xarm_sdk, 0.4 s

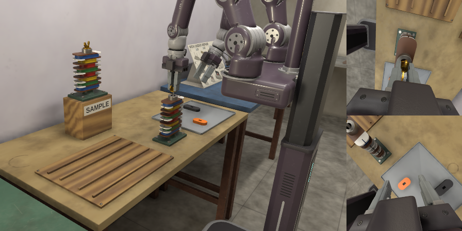R 359 -119 1005, 27 41 -87, 83 -56 -1, 65. L 354 124 1009, 0 0 -100, 100 1 0, 17. Base. Camera -276 1169 1347, 48 -80 -35, -84 -53 7
right.set_servo_cartesian([358.7, -119.0, 1004.8, -179.2, -29.4, 55.2])
right.set_gripper_position(588)
left.set_servo_cartesian([354.0, 124.4, 1009.0, 179.9, 0.0, 90.4])
left.set_gripper_position(153)
base.move(0.0, 0.0, 0.0)

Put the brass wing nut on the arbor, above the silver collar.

right.set_servo_cartesian([358.3, -119.0, 1005.1, -179.3, -29.4, 55.2])
left.set_servo_cartesian([353.3, 124.0, 1001.9, 179.8, 0.0, 90.5])
left.set_gripper_position(0)
